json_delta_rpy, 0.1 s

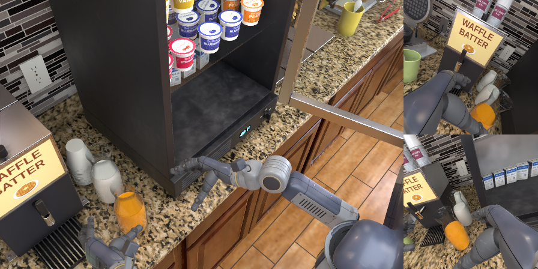R 487 231 216, 29 76 -59, 94 -34 3, 96, tips 15 -12 123, 21 106 124, 4 106 125, -13 107 122, -28 104 102. L 533 422 217, 52 -71 -47, -81 -59 0, 96, tips 15 12 123, 21 -106 124, 4 -106 125, -13 -107 122, -28 -104 102. Camera 118 587 1051, 43 -48 -77, -73 -69 2

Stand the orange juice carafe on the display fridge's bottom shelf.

{"right": {"position": {"x": 5.2, "y": 11.2, "z": -5.2}, "rotation": {"roll": 2.6, "pitch": -0.8, "yaw": -1.7}}, "left": {"position": {"x": 3.0, "y": 4.0, "z": -5.9}, "rotation": {"roll": -2.4, "pitch": -1.5, "yaw": 2.0}}}
